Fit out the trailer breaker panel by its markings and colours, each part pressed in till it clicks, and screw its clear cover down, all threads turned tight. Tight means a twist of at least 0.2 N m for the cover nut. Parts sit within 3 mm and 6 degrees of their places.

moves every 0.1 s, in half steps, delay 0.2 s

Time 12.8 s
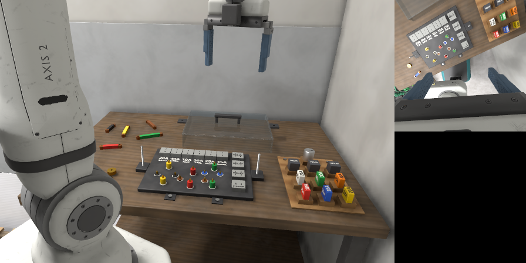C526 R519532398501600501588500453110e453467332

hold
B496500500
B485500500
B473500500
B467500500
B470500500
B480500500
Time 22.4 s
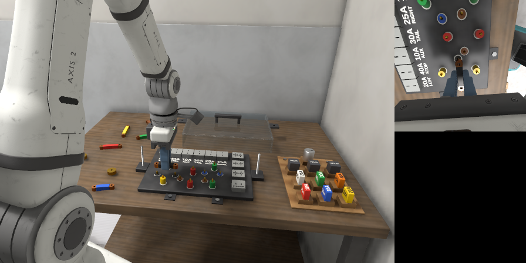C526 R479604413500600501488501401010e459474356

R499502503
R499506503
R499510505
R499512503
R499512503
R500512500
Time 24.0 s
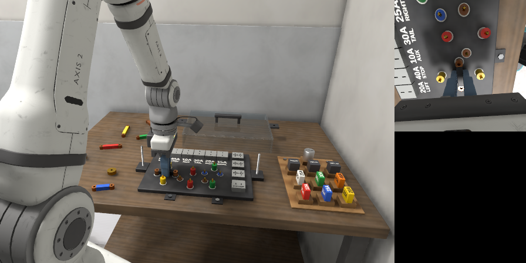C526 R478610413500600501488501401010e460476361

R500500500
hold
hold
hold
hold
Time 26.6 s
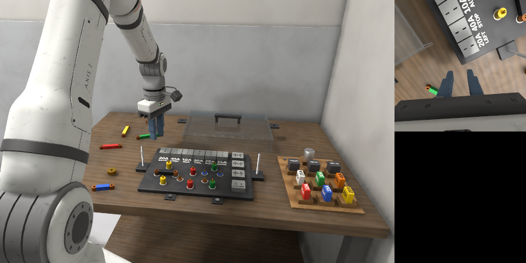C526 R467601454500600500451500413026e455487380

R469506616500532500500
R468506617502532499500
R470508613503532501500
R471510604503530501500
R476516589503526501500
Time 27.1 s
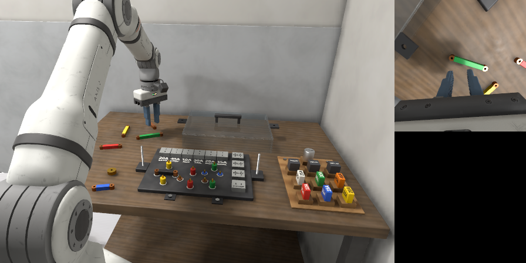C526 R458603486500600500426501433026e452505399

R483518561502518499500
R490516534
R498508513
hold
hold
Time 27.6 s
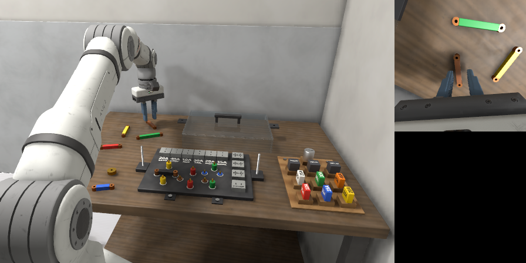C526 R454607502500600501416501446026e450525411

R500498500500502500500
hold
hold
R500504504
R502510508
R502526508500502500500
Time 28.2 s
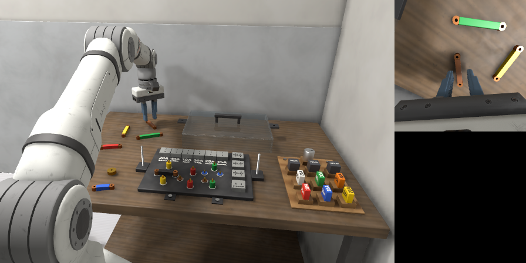C526 R454607502500600501416501446026e450526411

R502534503
R500530500
R500518500
hold
hold
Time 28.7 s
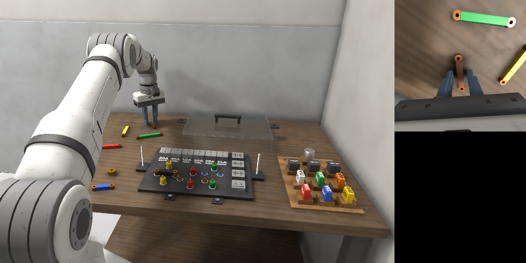C526 R454613504500600501415501447026e450530413

R500500500500500500473
hold
hold
hold
hold
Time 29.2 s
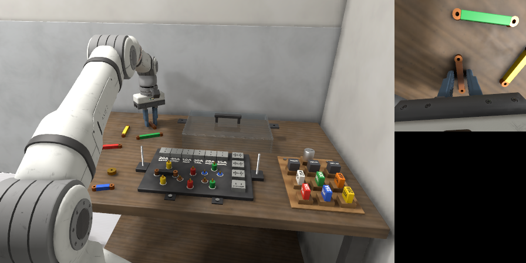C526 R454614504500600501415501447019e450531413

hold
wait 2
R500490500
R501482495500498500500
R509474476501494502500
R521472453500488500500
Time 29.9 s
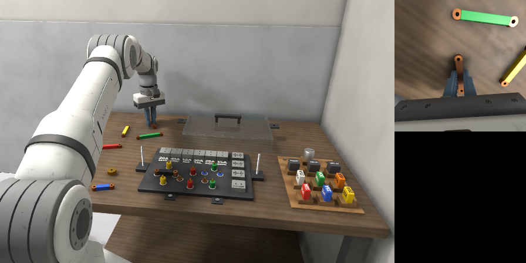C526 R454613504500600501415501447010e450530413

R532472425500480500500
R540478406500474500500
R544484394500472500500
R546488393498472501500
R546490393497472499500
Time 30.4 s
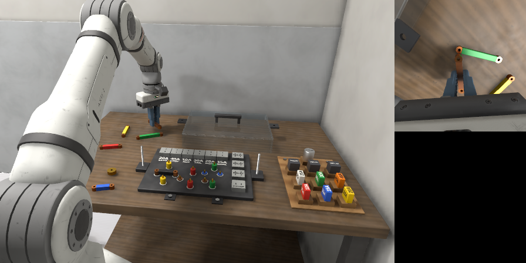C526 R461607488500600502424501435010e453512404

R546490393497474499500
R546490393500474500500
R544490394498472501500
R547490395498472501500
R547490395497472499500
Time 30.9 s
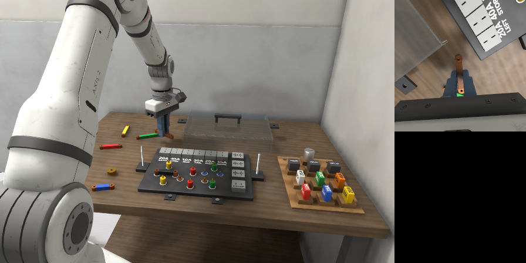C526 R473605461500600502442502419010e458494387

R547490395499472498500
R544490394500472500500
R545490396500472500500
R545492396498472501500
R545494396497472499500
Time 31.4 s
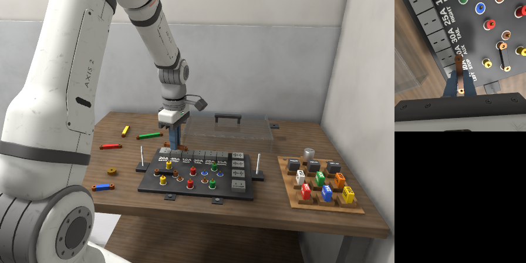C526 R484602435500600502463502407010e462482371

R544498399499474498500
R538504412500478500500
R529512431500482500500
R516520460
R507522484499494498500
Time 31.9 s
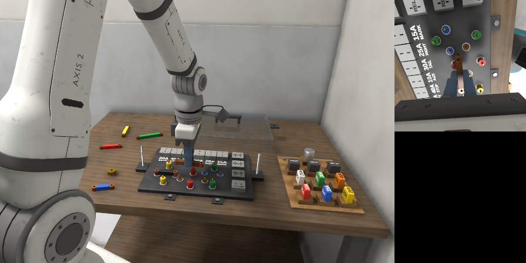C526 R495602411500600502485502401010e465475355

R502516499
hold
hold
hold
R500502500
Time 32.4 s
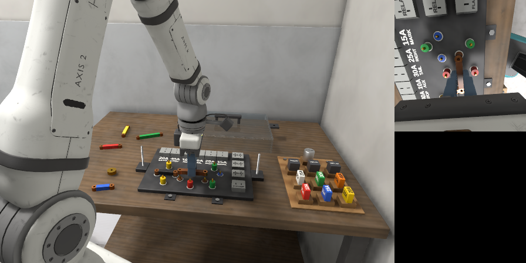C526 R497606407500600501489501401010e466475355

R500506500
R500510500
R500512500
R500512500
R499512498
R499510498
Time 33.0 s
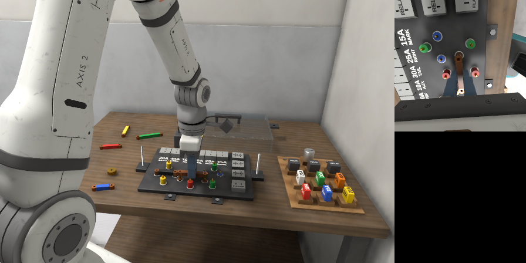C526 R497607407500600501489501401010e467476357

R500512500
R500512500
R500512500
R500518500
R500522500
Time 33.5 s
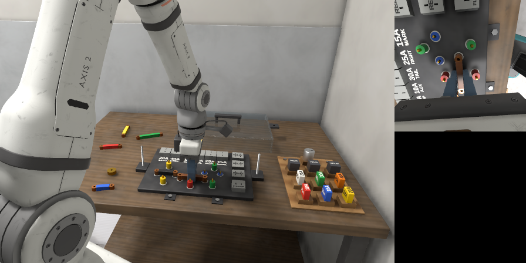C526 R497610407500600501489501401010e468477358

R500526500
R500500500
hold
hold
hold
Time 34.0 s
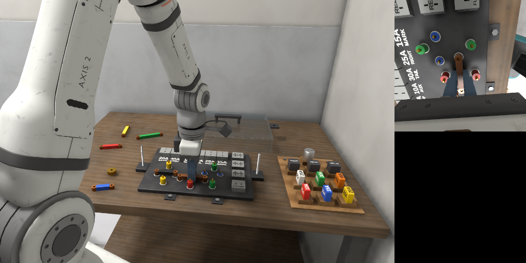C526 R497610407501600501489501401010e468477358

hold
hold
R500500500500500500510
R500500500500500500506
hold
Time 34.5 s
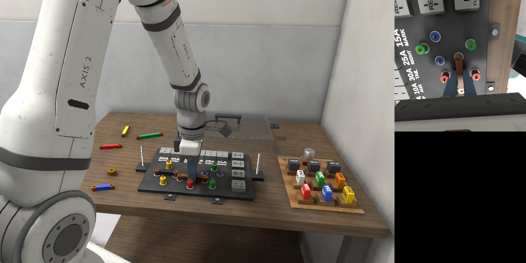C526 R497610407501600501489501401010e468477358

hold
R500496500
R500484500
R500472500
R500464500
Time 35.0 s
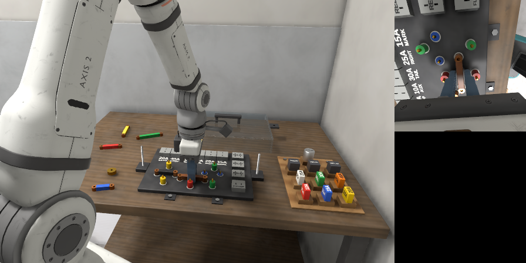C526 R497610407501600501489501401016e468477358

R493464500
R477468497500498500500
R452476494500494500510
R423486488498488501500
R403494486498486501500
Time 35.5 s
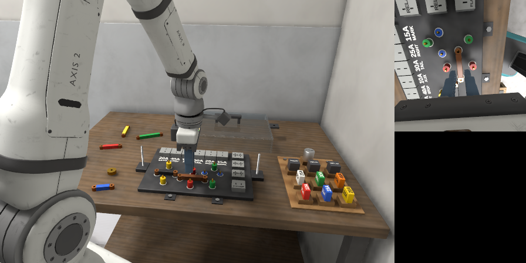C526 R494601407501600501490501401016e464474353

R393502485500484500500
R390506484500484500500
R390508484501484502500
R391508486501486502500
R391510486501486502500
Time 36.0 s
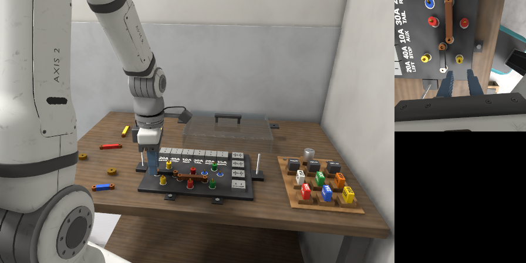C526 R469601403501600501502501400026e454471347

R394512486500484500500
R404516488500486500500
R422518491498488501500
R449518493
R474516499
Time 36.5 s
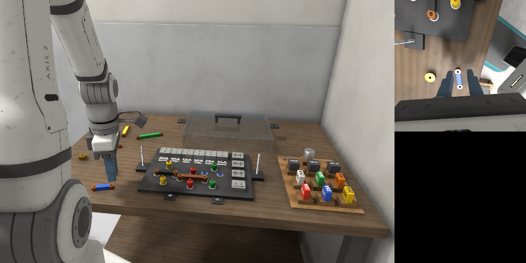C526 R443604400501600501515501401026e446470345

R490510499501498502500
hold
hold
hold
R499504505500502500500
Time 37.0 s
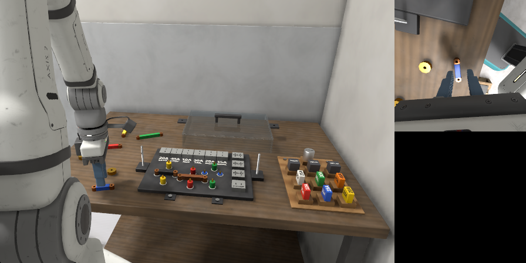C526 R438607399500600501517501402026e443471348

R494510510
R496524509
R498536504
R502534499
R500520500
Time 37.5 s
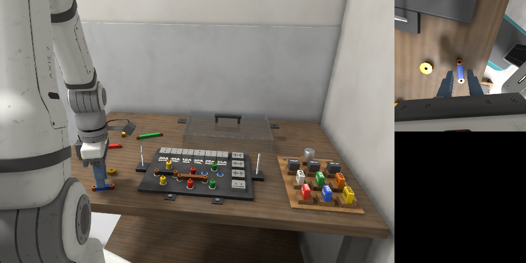C526 R437610401500600501517501401026e443472351

R500506500
hold
hold
R500500500500500500473
hold
hold
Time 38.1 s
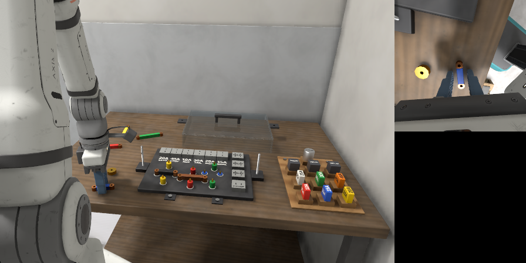C526 R437614401500600501517501401026e442473356

hold
hold
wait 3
R500492500
R504482500
R523470503500502500500
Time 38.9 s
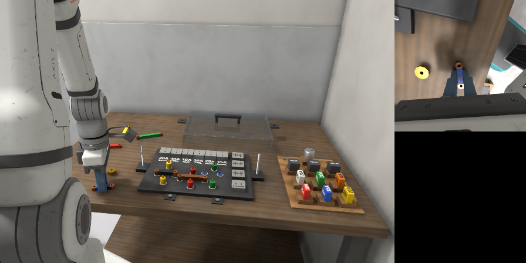C526 R437614401500600501517501401010e442473356

R547464509500506500500
R576462515500510500500
R597464519500512500500
R610470520500512500500
R614478523500512500500
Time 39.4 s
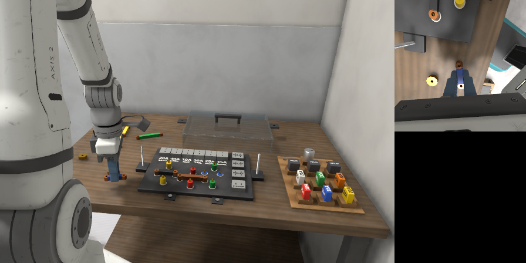C526 R448606403500600501512501401010e446471350

R617484523499512498500
R618486522499512498500
R618490522499512498500
R616494522502514499500
R616500522501514497500
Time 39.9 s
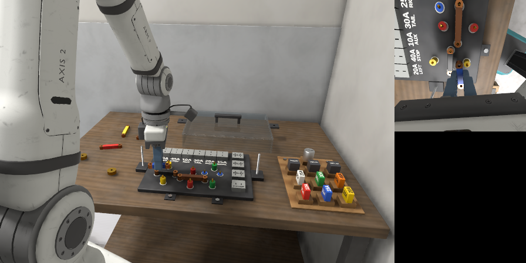C526 R477601408499600501502501400010e456472350

R616504522501512497500
R606512521499512498500
R590520518500510500500
R558524512500506500500
R529524506
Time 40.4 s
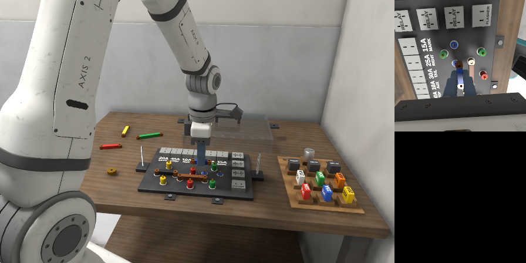C526 R505602414500600501490501400010e468476357

R508516502
hold
hold
hold
R497500499
R499504498
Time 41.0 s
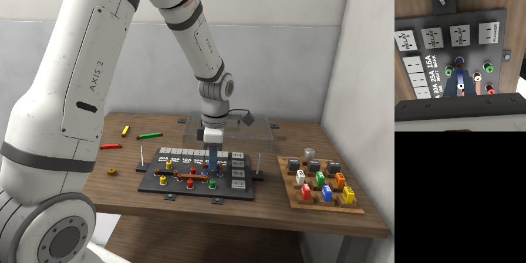C526 R511606415500600501489501401010e474480361

R499508498
R502510499
R500510500
R500512500
R500512500
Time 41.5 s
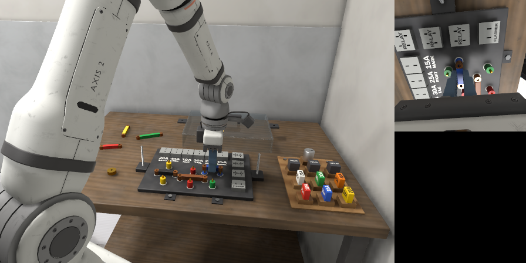C526 R511607415500600501489501401010e475480362

R500512500
R499512498
R499512498
R499514498
R499520498
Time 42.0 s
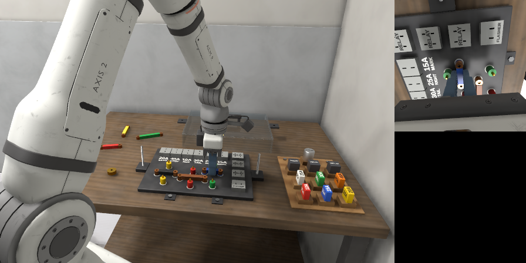C526 R511610415500600501489501401010e476481363

R499524498
R499528498
R500500500500500500500
hold
hold
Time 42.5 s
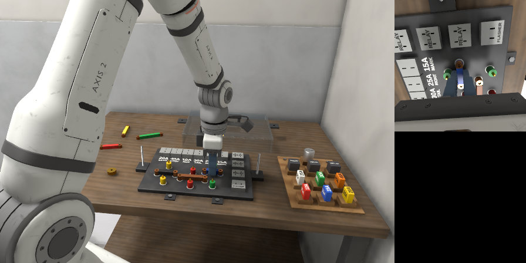C526 R511610415501600501489502401010e476482364

hold
hold
hold
R499500498500500500510
R499500498500500500503
R499496498
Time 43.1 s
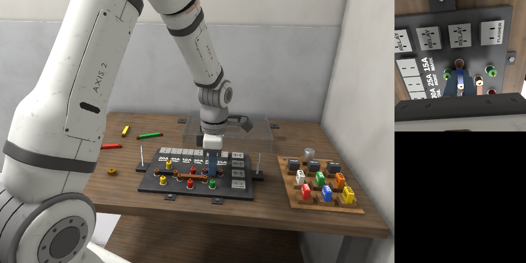C526 R511610415501600501489501401010e476482363

R501484506
R500472500
R500460500
R494460506500498500500
R481466516500490500500
